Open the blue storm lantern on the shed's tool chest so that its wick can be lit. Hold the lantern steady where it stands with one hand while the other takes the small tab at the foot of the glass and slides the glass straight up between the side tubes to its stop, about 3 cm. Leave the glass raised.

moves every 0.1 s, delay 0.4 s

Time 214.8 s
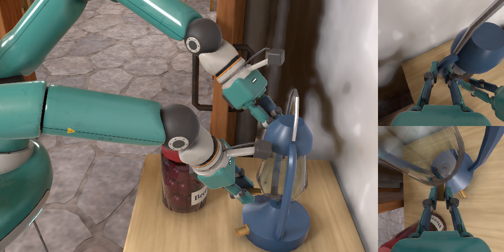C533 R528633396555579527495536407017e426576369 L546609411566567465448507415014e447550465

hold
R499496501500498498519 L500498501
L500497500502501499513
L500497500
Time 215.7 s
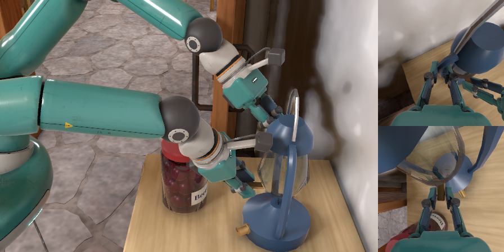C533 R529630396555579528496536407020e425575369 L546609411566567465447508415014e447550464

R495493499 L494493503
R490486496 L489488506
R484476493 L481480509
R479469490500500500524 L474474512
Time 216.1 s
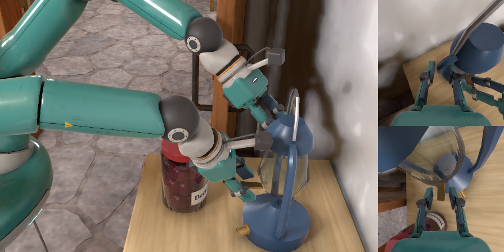C533 R528630396555579528496536407036e425575369 L546609411566567466447509416027e447550464

R476466489 L472470514
R476468489 L473472514500500500523
R482474492 L479478511
R488482494 L486485507
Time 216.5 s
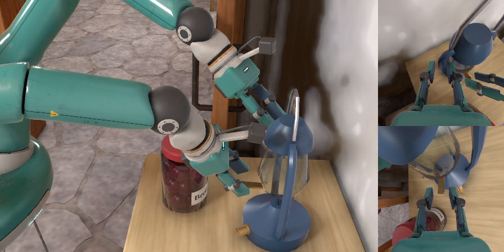C533 R524623394556578528496536407036e422569367 L541603414566567466447509416027e443547467

R494491497 L493492503
hold
hold
hold
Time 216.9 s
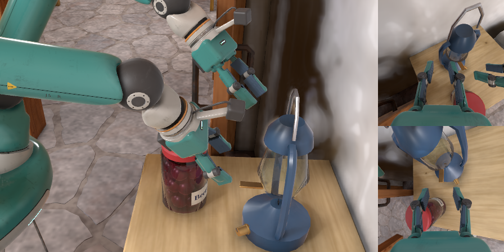C533 R515611390556578528496536407059e413557363 L531593419566566466447509416040e432540473

hold
hold
hold
L499499501
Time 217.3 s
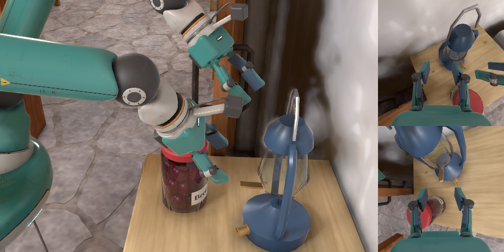C533 R515610389555579528496536407060e411556362 L530592420566567466447509416050e430539474

hold
hold
hold
hold
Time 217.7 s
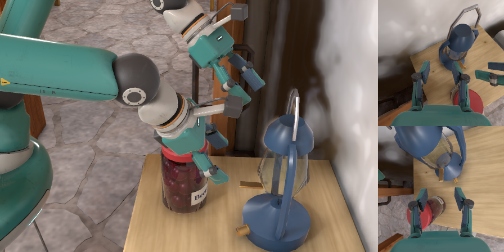C533 R515610389555579528496536407060e411556362 L530592420566567466447509416050e430539474

hold
hold
hold
hold
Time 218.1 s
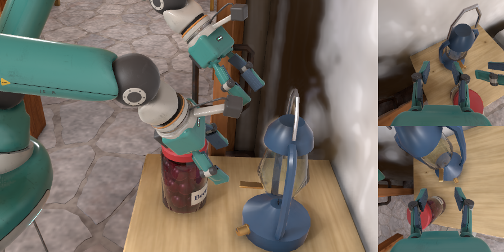C533 R515610389555579528496536407060e412556362 L530592420566567466447509416050e430539474

done
